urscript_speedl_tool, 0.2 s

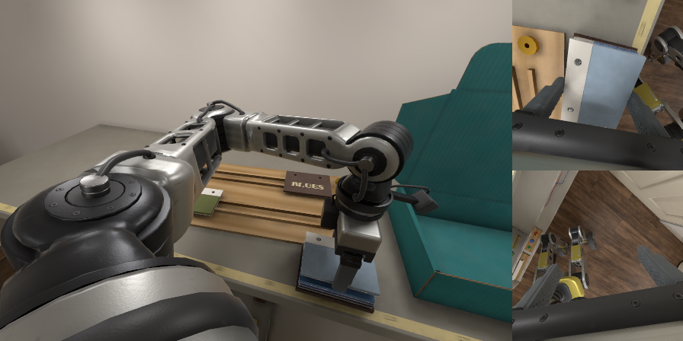R 350 63 -237, 0 100 0, 55 0 -84, 110. L 145 332 223, 0 100 0, -29 0 -96, 89. Base. Head 57 34. Camera 392, 0 56 83, 100 0 0

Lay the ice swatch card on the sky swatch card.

speedl(in_tool([0.000, 0.000, 0.000, 0.00, 0.00, 0.00]), a=5) # right
rq_move(0) # right
speedl(in_tool([0.000, 0.001, 0.051, 0.00, 0.00, 0.00]), a=5) # left
rq_move(60) # left
set_base([0.000, 0.000, 0.00])
set_head([0.00, 0.00])
